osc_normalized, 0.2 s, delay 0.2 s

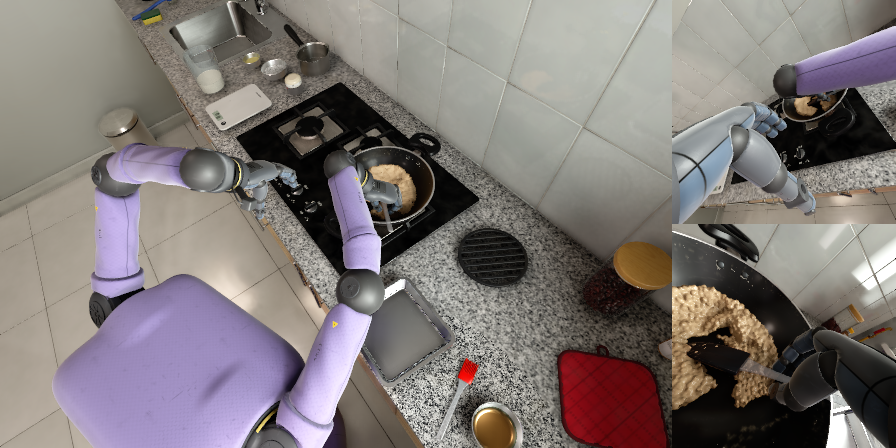R 681 -124 93, -4 -4 -100, 53 -85 1, 12, tips 17 25 105, 26 52 107, 7 52 107. L 477 23 279, 0 0 -100, -100 0 0, 83, tips 17 11 104, 26 -92 107, 7 -92 107. Camera 201 -420 891, 39 39 -83, 57 -81 -12

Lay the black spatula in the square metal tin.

[0.000, 0.000, 0.000, 0.000, 0.000, 0.000, 0.95, 0.000, 0.000, 0.000, 0.000, 0.000, 0.000, 0.000, -0.012, 0.000, 0.000, 0.000, 0.000, 0.000, 0.000, 0.000, -1.00, 0.000, 0.000, 0.000, 0.000, 0.000, 0.000, 0.000, 0.000, 0.000]
